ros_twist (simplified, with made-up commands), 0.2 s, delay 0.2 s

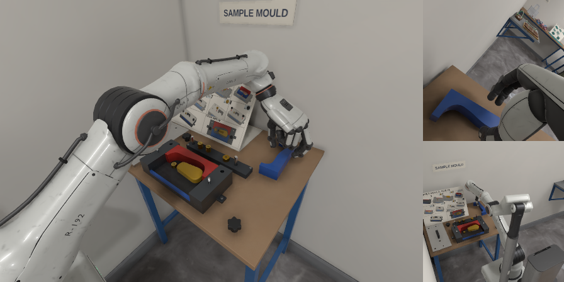R 800 -112 75, -1 0 -100, 3 -100 0, 59, tips 21 26 177, 34 106 178, 9 106 178, -14 57 94, -31 56 84. Base. Camera 226 -292 525, 60 54 -59, 64 -77 -6

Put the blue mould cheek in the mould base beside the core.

twist: {linear: {x: 0.002, y: -0.004, z: -0.056}, angular: {x: 0.00, y: 0.00, z: -0.02}}
gripper: {position: 0.045}
thumb: {thumb_x: 0.000, thumb_y: 0.042, thumb_z: 0.000}
index: {index_x: 0.000, index_y: -0.050, index_z: 0.000}
middle: {middle_x: 0.000, middle_y: -0.043, middle_z: 0.000}
ring: {ring_x: 0.000, ring_y: 0.000, ring_z: 0.000}
little: {little_x: 0.000, little_y: 0.000, little_z: 0.000}
cmd_vel: {linear: {x: 0.000, y: 0.000}, angular: {z: 0.00}}
